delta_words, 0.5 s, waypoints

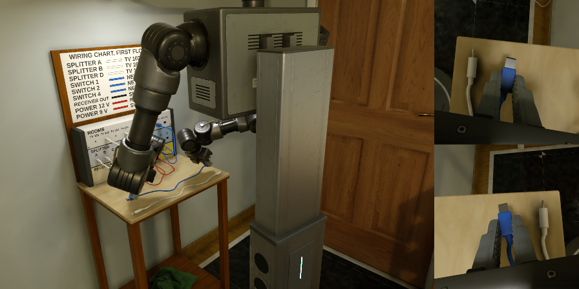R -64 603 1379, 36 76 54, 83 -1 -55, 15. L -338 603 1097, -39 87 -31, -62 0 78, 15. Base. Camera 656, -1 35 94, 100 3 0

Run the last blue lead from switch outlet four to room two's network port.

R left 39 up 85 away 30 tipnear 4 ccw 34 tipleft 2 close 15 L left 26 up 79 away 39 cw 34 close 15 B500500500
